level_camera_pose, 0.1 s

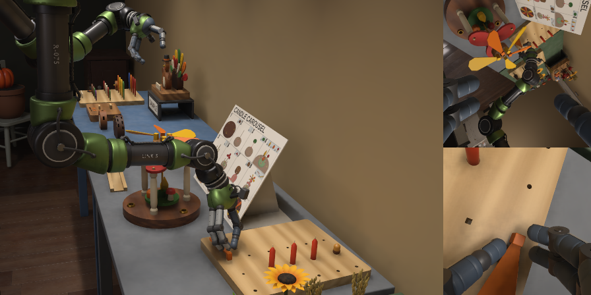R 39 622 1108, 16 85 -50, -63 -30 -72, 20, tips 0 -19 145, 12 18 147, -12 18 147. L -223 235 1662, 35 62 -71, 83 -55 -7, 70, tips 0 44 145, 12 -43 146, -12 -43 146. Base. Camera 685, 1 32 95, 100 -3 0
R510656527516585450437470428020t500500500i500500500m500500500 L444559666535562429583445493070t500500500i500500500m500500500 B500500500

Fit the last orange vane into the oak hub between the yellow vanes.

R511659525517585451437471428020t500501500 Lt500501500
